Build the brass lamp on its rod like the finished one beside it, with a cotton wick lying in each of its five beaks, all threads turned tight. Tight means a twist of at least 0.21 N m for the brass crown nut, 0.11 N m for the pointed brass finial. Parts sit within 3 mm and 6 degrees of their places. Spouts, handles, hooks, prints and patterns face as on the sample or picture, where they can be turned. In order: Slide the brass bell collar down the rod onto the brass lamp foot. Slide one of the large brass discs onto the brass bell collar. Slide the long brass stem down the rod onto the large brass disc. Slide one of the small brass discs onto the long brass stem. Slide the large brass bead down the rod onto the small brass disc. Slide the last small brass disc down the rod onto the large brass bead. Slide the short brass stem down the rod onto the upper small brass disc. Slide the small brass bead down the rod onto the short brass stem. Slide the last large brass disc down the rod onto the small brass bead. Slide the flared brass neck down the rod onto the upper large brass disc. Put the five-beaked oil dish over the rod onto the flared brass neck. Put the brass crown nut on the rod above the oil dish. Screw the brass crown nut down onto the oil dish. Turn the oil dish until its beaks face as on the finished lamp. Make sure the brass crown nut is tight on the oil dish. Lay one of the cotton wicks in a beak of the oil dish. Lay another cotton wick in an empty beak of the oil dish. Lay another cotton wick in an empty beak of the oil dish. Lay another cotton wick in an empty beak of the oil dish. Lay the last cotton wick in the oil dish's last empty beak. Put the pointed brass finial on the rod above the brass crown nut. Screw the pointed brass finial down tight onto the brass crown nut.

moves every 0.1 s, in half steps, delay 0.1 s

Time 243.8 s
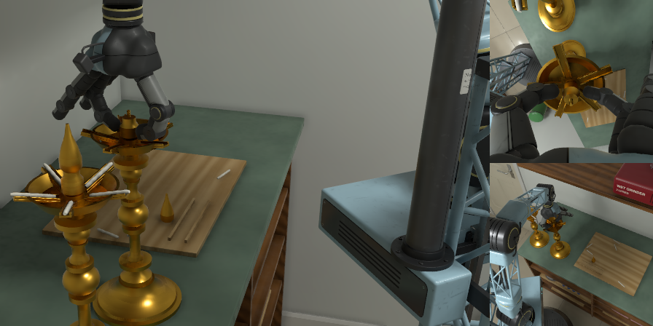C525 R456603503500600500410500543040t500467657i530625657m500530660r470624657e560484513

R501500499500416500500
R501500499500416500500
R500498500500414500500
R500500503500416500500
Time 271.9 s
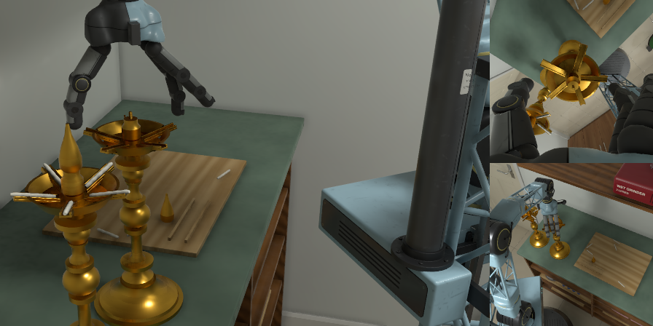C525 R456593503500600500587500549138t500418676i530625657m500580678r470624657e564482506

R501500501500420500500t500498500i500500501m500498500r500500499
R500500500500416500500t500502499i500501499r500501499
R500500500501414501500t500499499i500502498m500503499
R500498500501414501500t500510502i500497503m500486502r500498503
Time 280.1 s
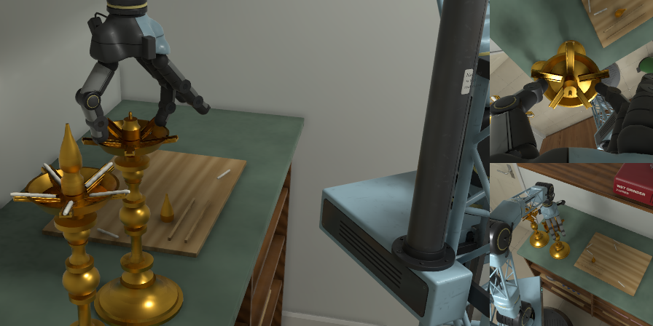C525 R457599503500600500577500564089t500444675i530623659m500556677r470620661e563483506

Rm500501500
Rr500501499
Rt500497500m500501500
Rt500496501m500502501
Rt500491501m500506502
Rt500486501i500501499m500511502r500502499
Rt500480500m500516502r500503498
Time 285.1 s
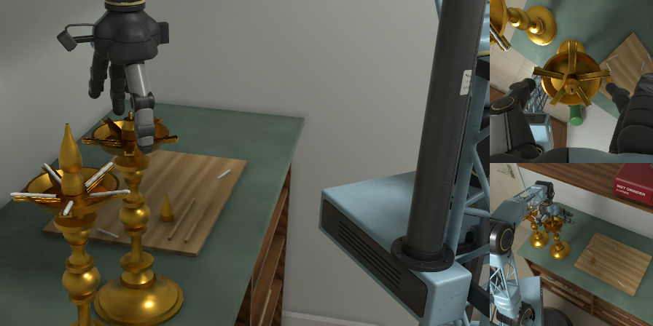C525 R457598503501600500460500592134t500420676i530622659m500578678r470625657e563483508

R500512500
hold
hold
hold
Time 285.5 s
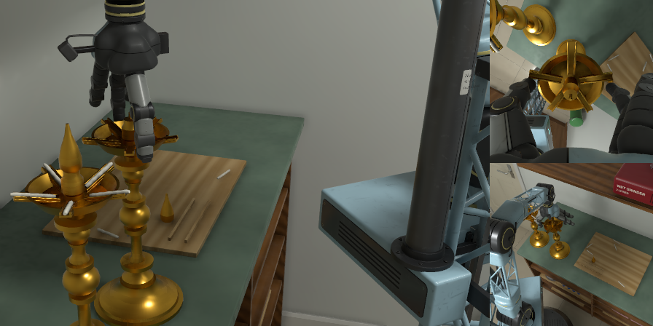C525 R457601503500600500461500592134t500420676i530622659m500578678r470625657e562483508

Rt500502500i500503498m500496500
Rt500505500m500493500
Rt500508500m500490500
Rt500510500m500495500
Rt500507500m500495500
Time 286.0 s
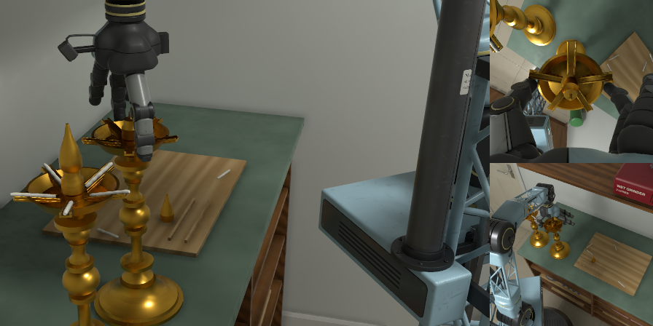C525 R457601503500600500461500592121t500426676i530624657m500570678r470625657e562483508

Rt500502501i500498502m500489501r500498502
Rt500511502i500493506m500474501r500494505
Rt500521503m500460499r500493506
R501500499i500492506m500465499r500492506
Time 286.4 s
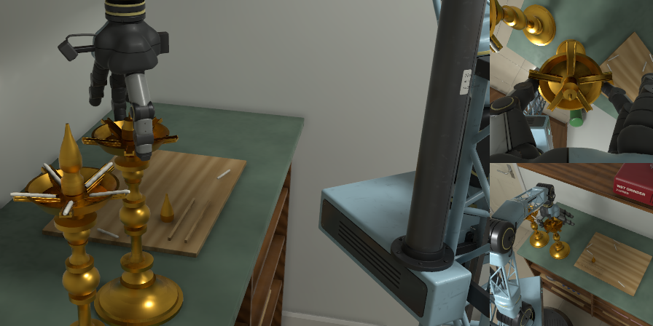C525 R457601504500600500461500592116t500427676i530620661m500566678r470620661e562483508

Rt500523501i500492506m500466498r500492506
R501500499501500501500t500520501i500492506m500470499r500492506
Rt500518501i500492505m500472499r500492505
Rt500516501i500492505m500475500r500492505
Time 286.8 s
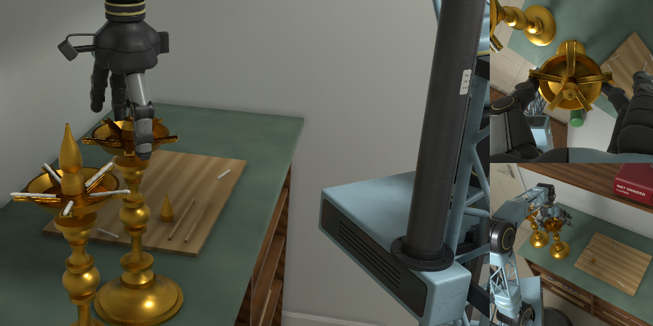C525 R457601504500600500461500592115t500427676i530610668m500566678r470611668e562483508

R501502499t500523501i500492505m500465498r500492505
R501504499t500526501i500492505m500460497r500492505
R501504499501506501500i500492504m500459497r500492504
R501506499501518501500t500526501
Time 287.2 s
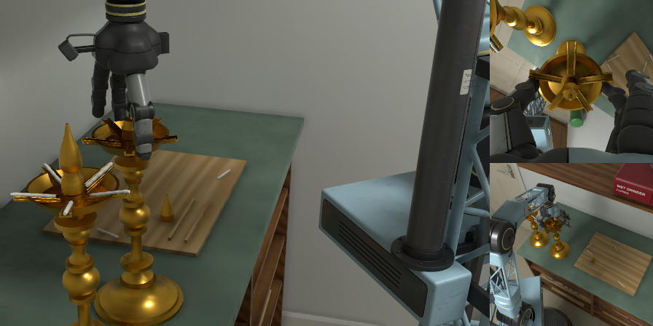C525 R457601503500600499462500592115t500428676i530601674m500566678r470601674e562483508

R501506499503526500500i500496502r500496502
R500506500501530499500i500496502r500496502
R500504500500532500500
R500502500501532501500
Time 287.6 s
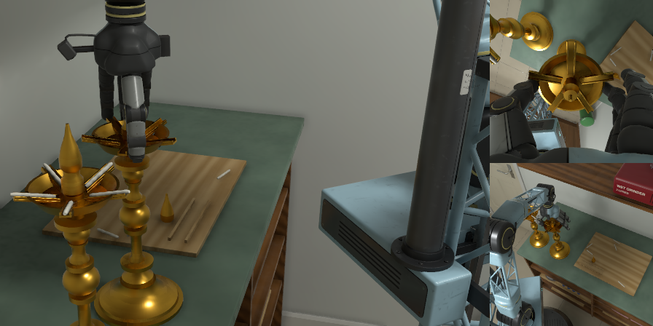C525 R457602503500600499480501598113t500429676i530596676m500565678r470596676e561483508

R500500500503532500500
R500500500503532500500
R500500500503532500500
R500500500503530500500
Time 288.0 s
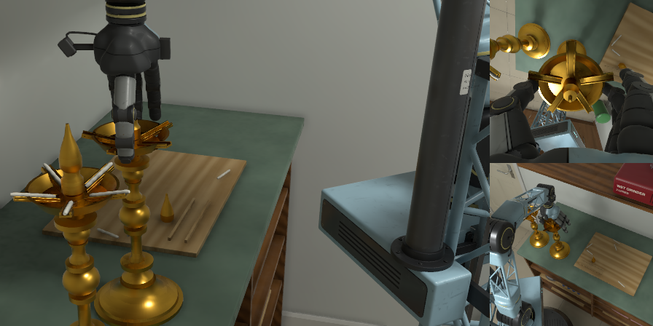C525 R457602503500600499502501600113t500429676i530595676m500565678r470595676e562483507

R500500500503530500500
R500500500501530501500
R500500500501532501500
R500500500501532499500
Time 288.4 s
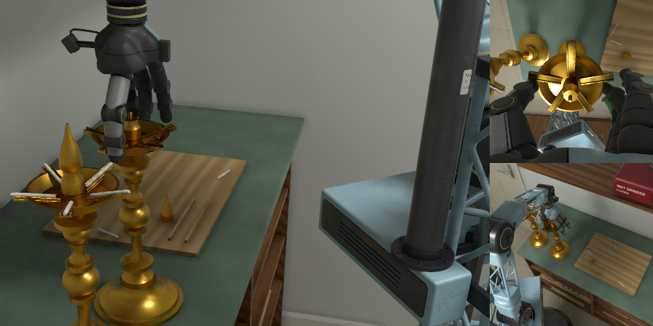C525 R457602503499600499523501597113t500429676i530595676m500565678r470595676e562483507

R499500499501530499500
R499500499501530499500
R500500500503530500500
R500500500503530500500
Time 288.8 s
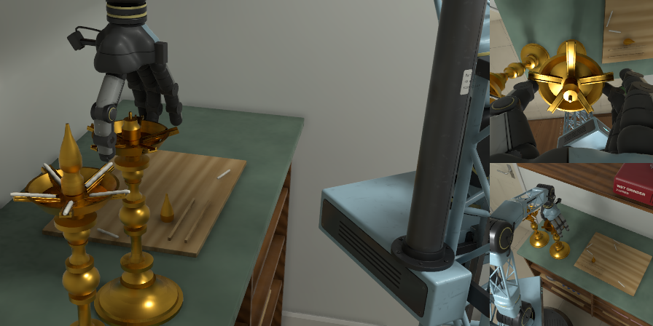C525 R457602503500600500544500590113t500429676i530595676m500565678r470595676e562483506

R500500500500532500500
R500500500500532500500
R499500499501530499500
R497500500501530499500
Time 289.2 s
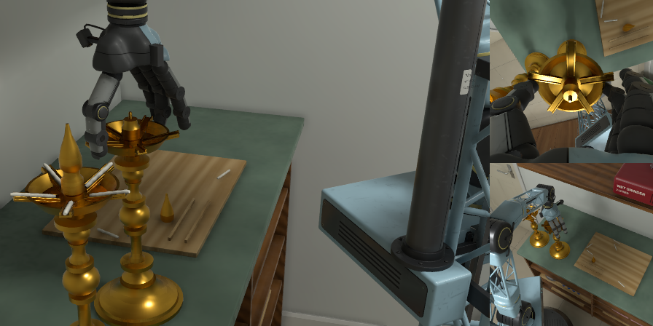C525 R457602503500600500562501579113t500429676i530595676m500565678r470595676e562483505

R499500501501530499500
R499500501501532499500
R499500501501526499500
hold
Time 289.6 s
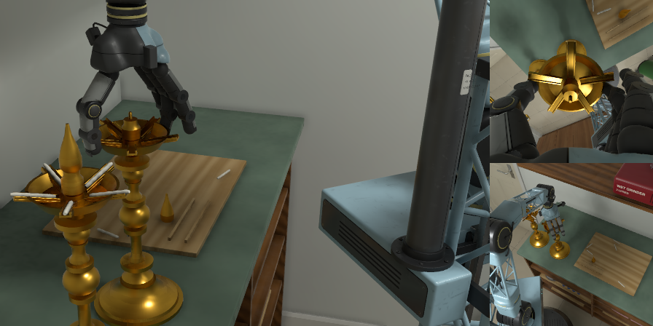C525 R457602503500600500575500566113t500429676i530595676m500565678r470595676e562483505

hold
hold
Rt500513501m500480500
Rt500499500m500500501
R499498501
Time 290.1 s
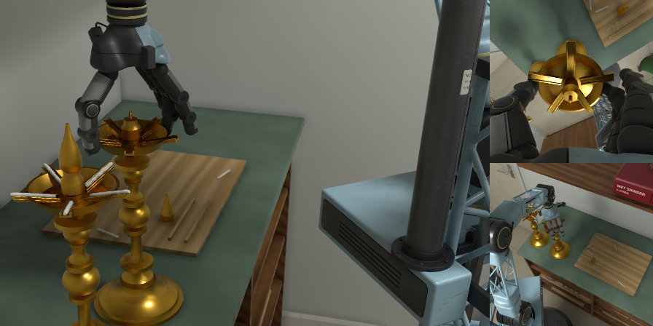C525 R457602503500600500577500564113t500429676i530595676m500566678r470595676e562483505

Rt500499500m500500501
Rm500499500
Rt500499501m500499500
Rt500495501i500502499m500504500r500502499
Rt500490500i500516492m500510499r500515492
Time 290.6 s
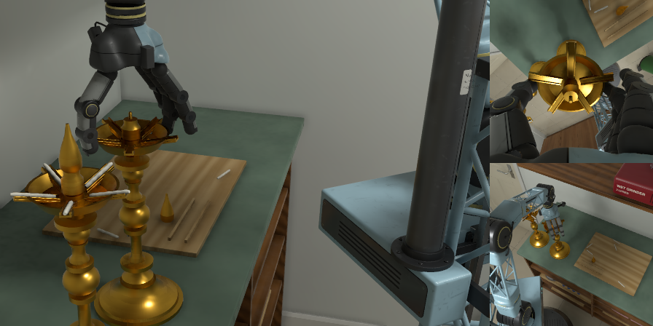C525 R457602503500600500577500564120t500426676i530595676m500569679r470595676e561483505

Rt500488499i500520488m500512499r500522487
Ri500520487m500507499r500522486
R501500499t500497500i500512491m500501500r500514490
Rt500501500i500510492r500509493
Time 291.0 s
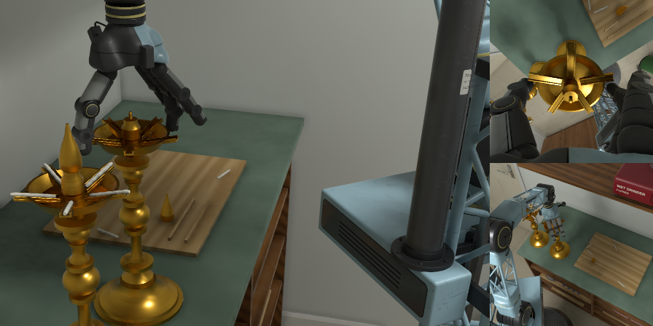C525 R457602503500600500577500563141t500414676i530614666m500579678r470619662e561483505

Rt500503500r500505495
Rt500504500i500505496
R500496500t500503500i500505496r500503497
R500490500t500503500i500505496
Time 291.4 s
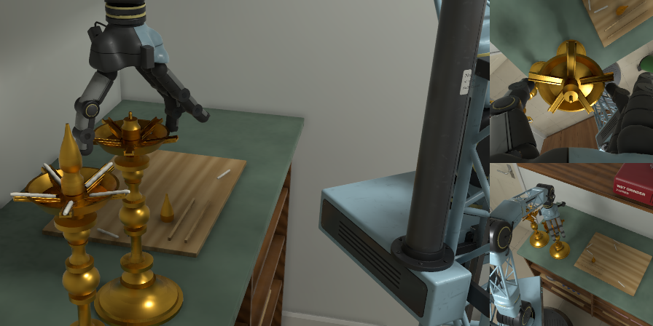C525 R457602503500600500577500563136t500418676i530621660m500578678r470620661e562483505

R500482500i500504497r500505496
R501472501r500505496
R501470501
R503476500r500501499
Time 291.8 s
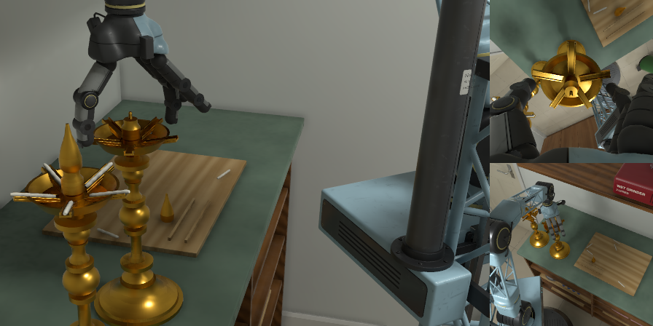C525 R457597503500600500577500563134t500420676i530624658m500578678r470624658e564482505

R500488500500494500500r500501499
R499496499500484500500
R500500500500466500500r500502498
R500500500500446500500
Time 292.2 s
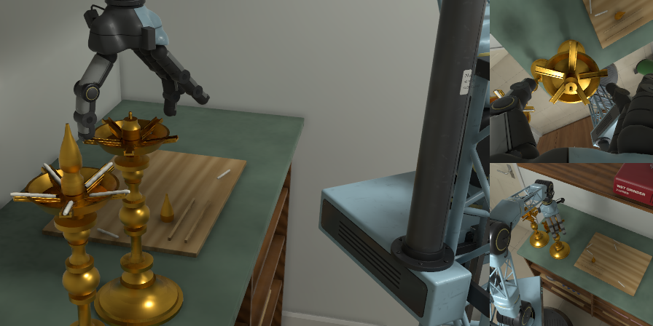C525 R457595503500600500568500573134t500421676i530624658m500578678r470623659e564482505

R501498501500432500500
R500498500500426500500
R500500500500426500500r500503497
R500500500500426500500
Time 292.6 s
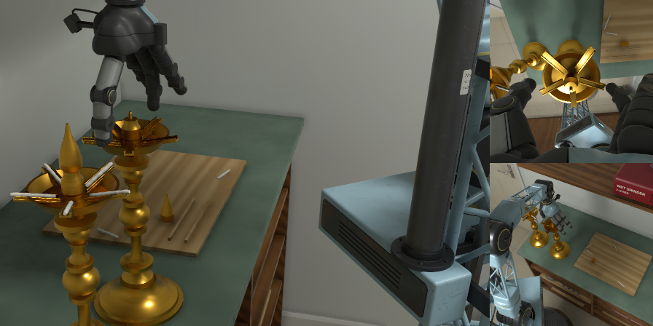C525 R457595503500600500522500597134t500421676i530624658m500578678r470623659e564482507

R501500501500426500500
R501500501500428500500
R501500501500440500500
R500500500500456500500
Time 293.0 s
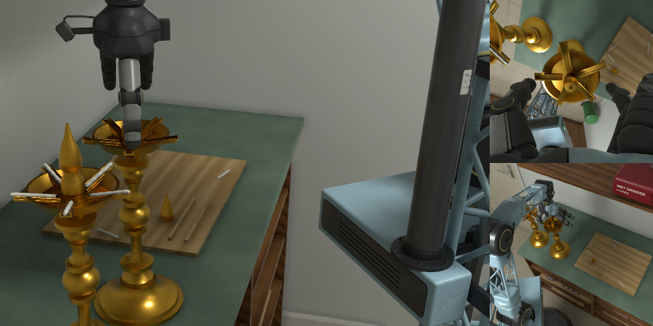C525 R457595503500600500476500597134t500421676i530624658m500578678r470622659e564482508

R500502500500474500500
R501508499
R501516499
R500522500
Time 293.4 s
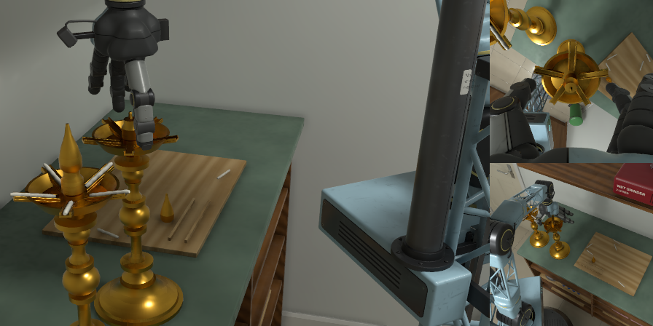C525 R457597503500600500460500592134t500421676i530624658m500578678r470622659e563483508

R500522500
R501518501
R501512501
R500506500
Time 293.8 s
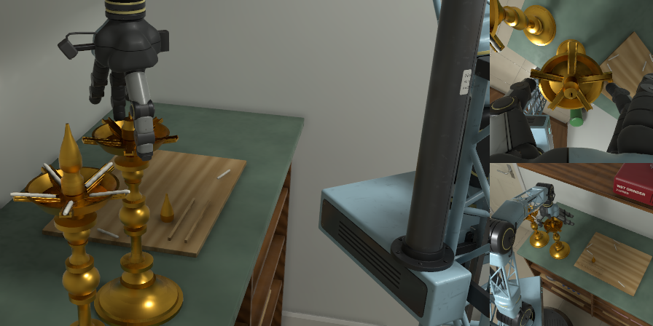C525 R457601503500600500461500592134t500421676i530624658m500578678r470622659e562483509

hold
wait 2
Rt500503500m500496500r500502498
Rt500507500m500493500
Rt500510500m500490500
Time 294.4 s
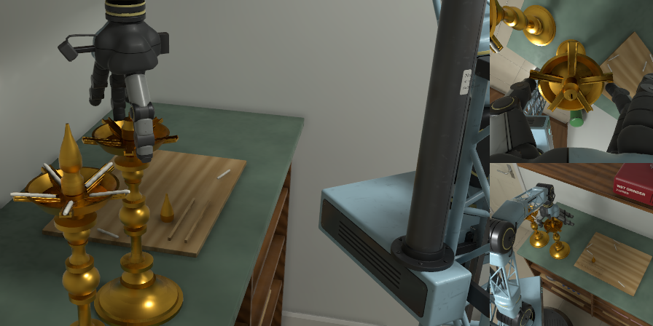C525 R457601503500600500461500592128t500423676i530624658m500574678r470622660e562483508

Rt500508500m500495500
Rm500495500
Rt500503502i500499500m500486502r500502498
Rt500513502i500496503m500471501r500498501
Rt500522502i500493506m500460499r500494505
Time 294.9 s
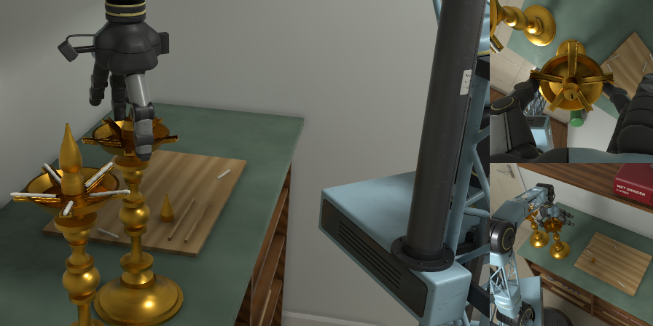C525 R457601503500600500461500592118t500427676i530621660m500568678r470621661e562483509

Rt500522502i500493505m500464499r500493506
Rt500524501i500494504m500464498r500494504
Rt500521501i500495504m500467498r500495504
Rt500519501i500492505m500469499r500495503
Rt500517501i500492505m500472499r500494504
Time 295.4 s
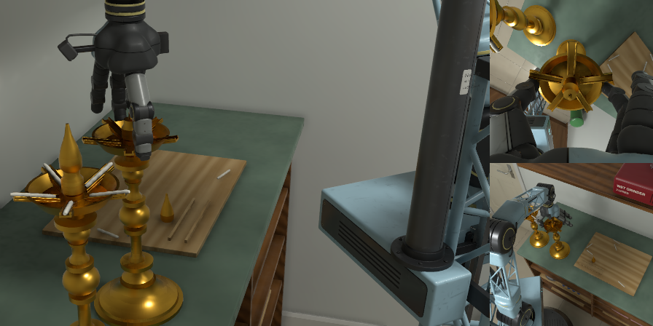C525 R457601503500600500461500592115t500428677i530611668m500567679r470611668e562483509

Rt500524501i500495503m500462498
R501502499t500525501i500496502m500460497r500495503
R501504499501506501500t500526501i500496502m500459497r500498501
R501506499501516501500
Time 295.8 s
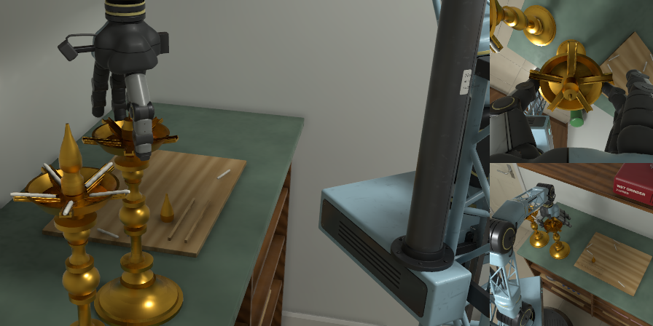C525 R457601503500600500461500592115t500429677i530603673m500567678r470604672e562483509

R501506499500526500500i500496502r500498501
R500504500500532500500
R500502500503534500500
R500498500503536500500t500524501i500497501r500498501
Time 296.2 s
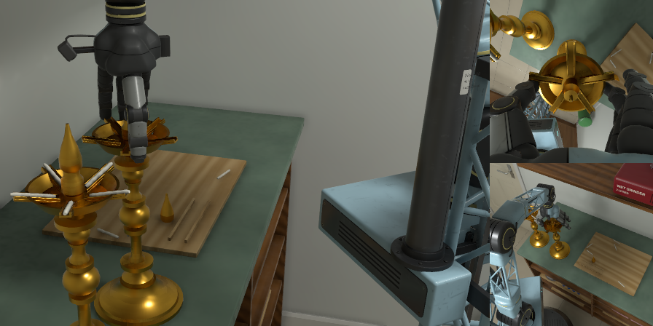C525 R457602503500600499477501597113t500429676i530599675m500565678r470602673e561483508

R500498500501534501500
R500498500501534501500
R500498500503532500500i500498501m500461497r500498501
R500498500503532500500
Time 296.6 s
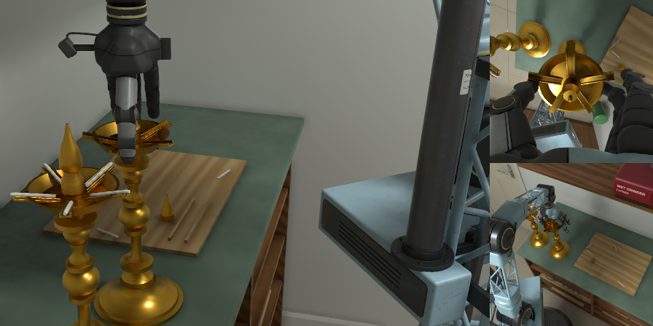C525 R457602503500600499498501600113t500429676i530596676m500565678r470601674e562483507

R500498500503534500500
R500498500503536500500
R499498501501534501500
R499498501501534501500
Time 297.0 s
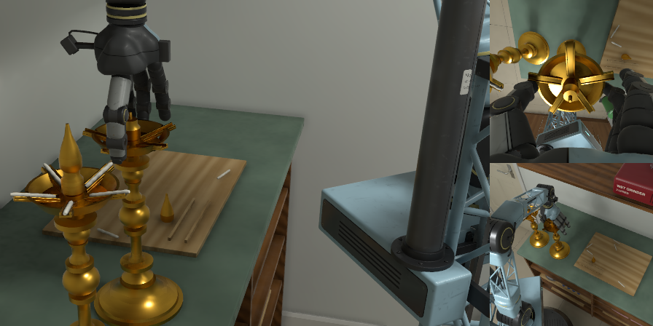C525 R457602503500600499520501598113t500429676i530595676m500565678r470600675e562483507

R500498500501534499500
R499498501501534499500e497500489
R499498501501532499500
R499498501503532500500
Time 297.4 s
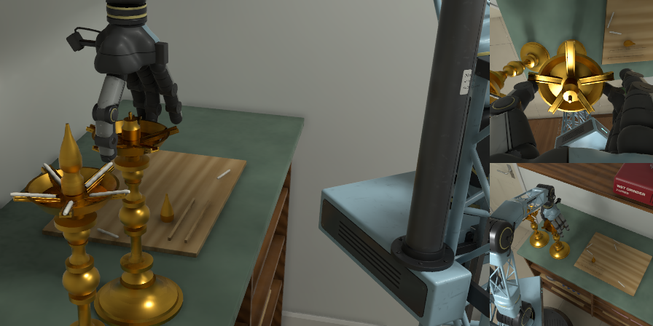C525 R457602503500600499541501591112t500429676i530595676m500565678r470600675e562483505

R499498501503532500500
R499498501501532499500
R499498501501532499500
R499498501501532499500
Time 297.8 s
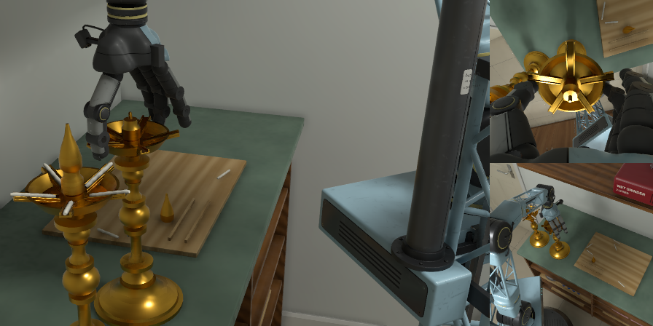C525 R457602503500600499560501580112t500429676i530595676m500565678r470600675e562483505

R499498501503532500500
R499498501501532499500
R499498501501526499500
hold
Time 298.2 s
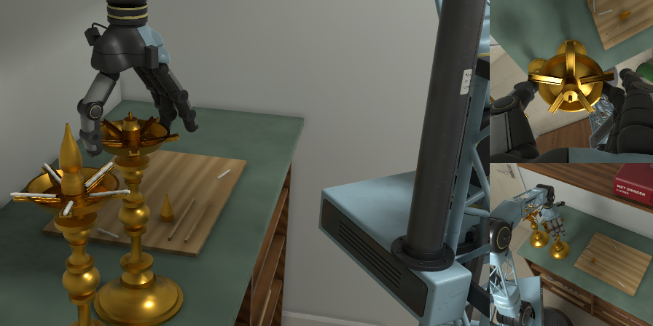C525 R457602503500600499575500566112t500429676i530595676m500565678r470600675e562483504

hold
R499498501501504499500
hold
hold
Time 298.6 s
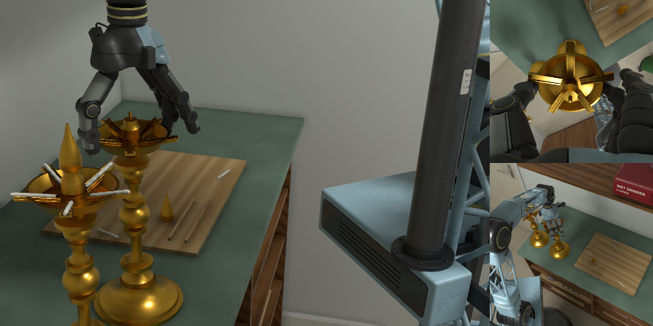C525 R457602503500600500577500563112t500429676i530595676m500565678r470600675e562483504

Rt500513501m500480500
Rt500501500m500500501
Rt500499500m500501500
hold
Rt500499500m500499500
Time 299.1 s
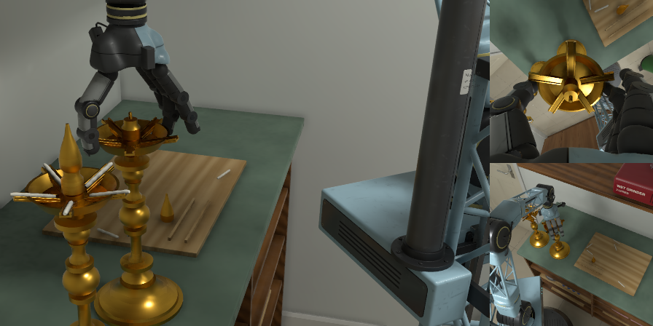C525 R457602503500600500578500563117t500428676i530595676m500568678r470600675e562483504

Rt500499500m500499500
Rt500495501i500502499m500504500r500502499
Rt500490500i500516492m500509500r500513492
Rt500487500i500520488m500512500r500519488
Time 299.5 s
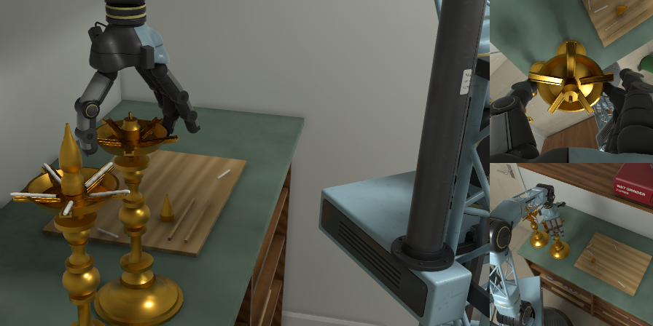C525 R457602503500600500578500563126t500423677i530599675m500572678r470603673e562483504

Ri500520487m500507500r500518487
Rt500497500i500511491m500502500r500512491
R500498500t500502500i500510492m500499500r500508493
Rt500504500i500507494
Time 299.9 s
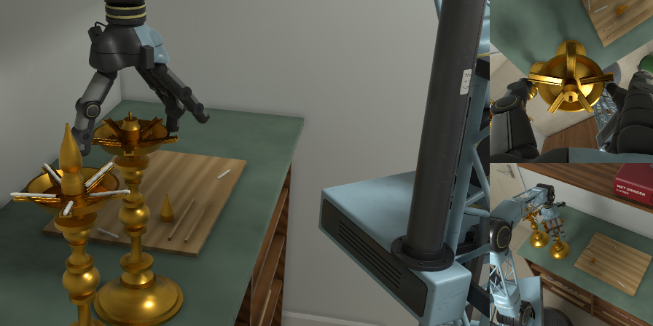C525 R457602503500600500578500563140t500415676i530615665m500578678r470622659e561483504

Rt500504500r500502498
R501496501i500505496r500504496
R501488501t500503500
R500476500
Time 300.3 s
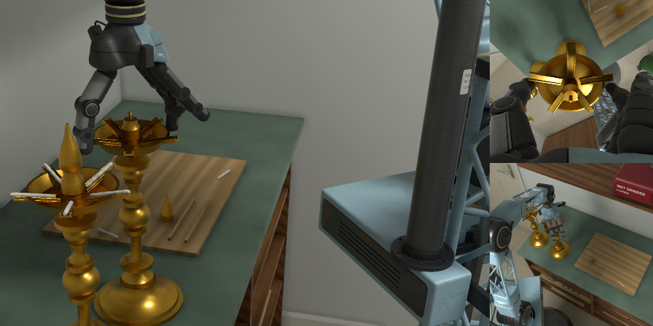C525 R457601503500600500578499563136t500419676i530618663m500578678r470621660e562483504

R500464500i500505496r500503497
R500464500i500504496
R503472500
R500484500i500504497r500503497
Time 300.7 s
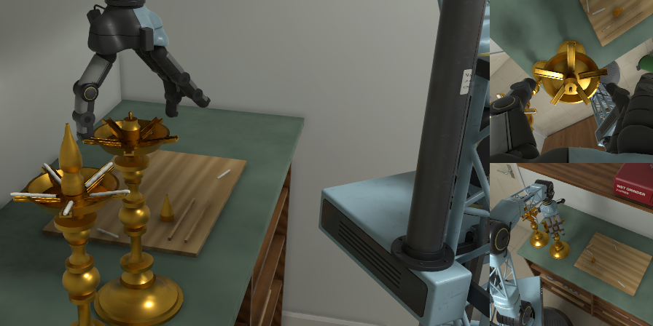C525 R457594503500600500578500563134t500421677i530621660m500578678r470620661e565482504

R500492500i500503497
Ri500504497
Rr500503497
hold
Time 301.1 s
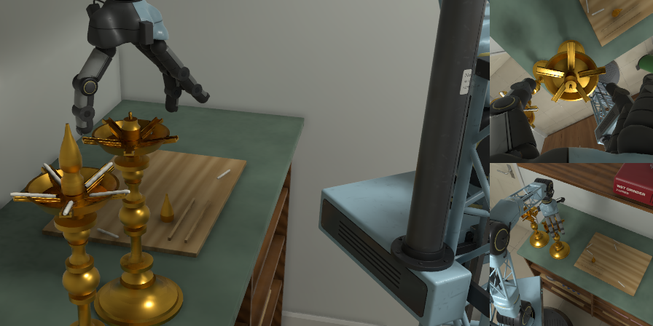C525 R457593503500600500578500563134t500421676i530626656m500578678r470619662e565482504

Rr500503497
Rr500503497
Rr500503497
hold
R500498500500494500500t500503500m500497500r500508493
R500498500500482500500t500506500m500494500
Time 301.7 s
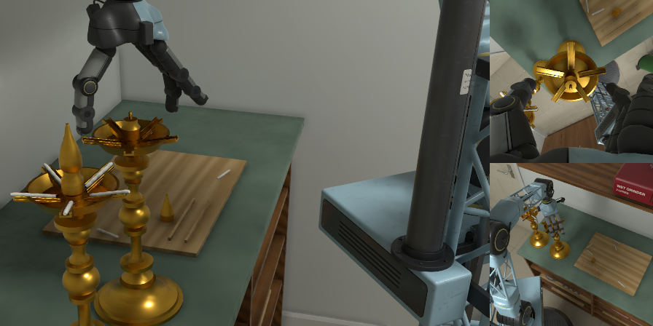C525 R457593503500600500577500563134t500421677i530624658m500578678r470616665e565482504

R500500500499472501500t500509500m500491500
R501500501499470501500t500509499m500489500
R501500501500470500500t500507499m500489500
R501500499500470500500t500506499m500489500r500504496
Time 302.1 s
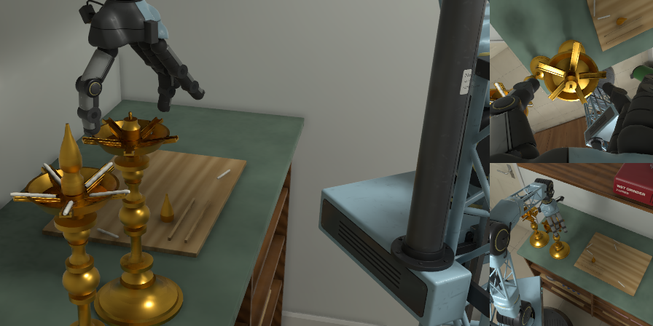C525 R457593503500600500564500577114t500430676i530624658m500567678r470621661e565482505

R500500500500472500500t500505500m500489500
R500498500501472501500t500506500m500488500
R500498500501470501500t500508500m500488500
R501500499500470500500t500509500m500488496
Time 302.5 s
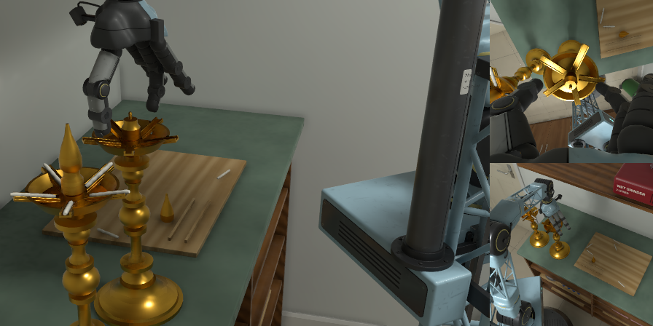C525 R457593503500600500548500588098t500435676i530624658m500556678r470620661e565482505

R501500501500472500500t500509500m500488491
R501500501500472500500t500509500m500489486
R500500500500472500500t500509500m500490486
R500500500500470500500t500509497m500491490
